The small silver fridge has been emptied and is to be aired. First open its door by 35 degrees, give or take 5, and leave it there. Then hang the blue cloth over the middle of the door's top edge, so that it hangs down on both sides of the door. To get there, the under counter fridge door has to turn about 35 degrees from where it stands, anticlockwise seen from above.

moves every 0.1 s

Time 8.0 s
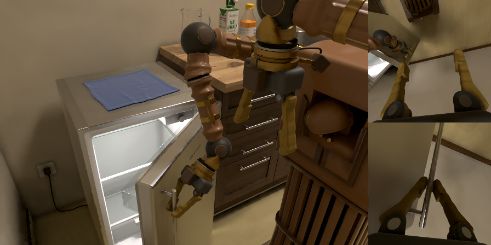C530 R490651387442570459557500418011e512545445 L533567357500600500549500413100e596526315

hold
R502499502500500499523
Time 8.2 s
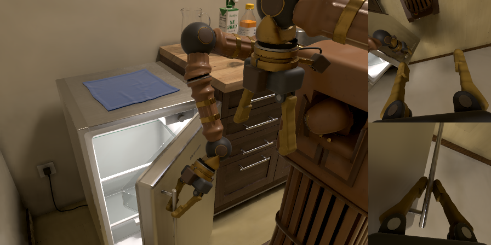C530 R490651387442570459557500418011e512545444 L533567357500600500549500413100e596526315

hold
hold
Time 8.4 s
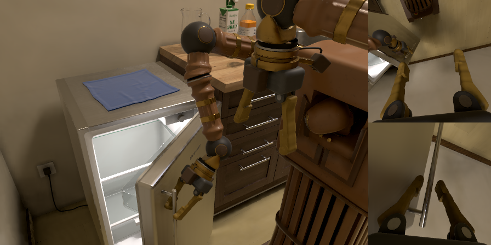C530 R490651387442571459557500418034e512545445 L533567357500600500549500413100e596526315

hold
hold
